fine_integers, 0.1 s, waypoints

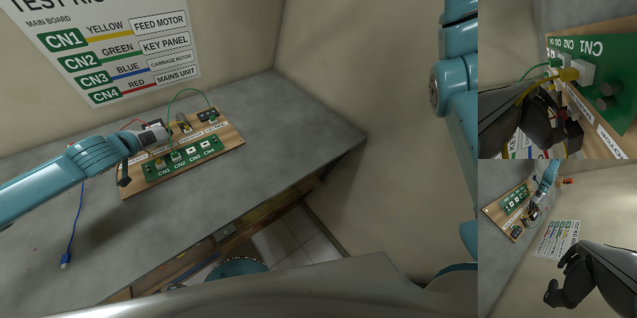R 658 -218 1172, 71 0 -71, 0 100 0, 16, tips 17 25 107, 17 68 108, 7 44 74. L 587 202 847, 74 27 -62, -35 94 -1, 5, tips 17 -32 107, 18 -59 110, 6 -45 62. Base. Camera 181 -11 1250, 56 -8 -83, -15 -99 0
65794,-21842,117201,20,23581,-2,1586,1683,2527,10654,1705,6829,10783,662,4398,7377,58712,20238,84668,-4093,22035,1814,504,1691,-3185,10726,1805,-5889,10961,614,-4488,6249,0,0,0

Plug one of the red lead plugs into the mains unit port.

65801,-21892,117172,-18,23536,89,1639,1656,2518,10654,1721,6871,10772,663,4386,7314,58994,20191,84421,-4096,22042,1820,0,1603,-3882,10331,2001,-4866,10409,613,-4491,6286,53,38,-5
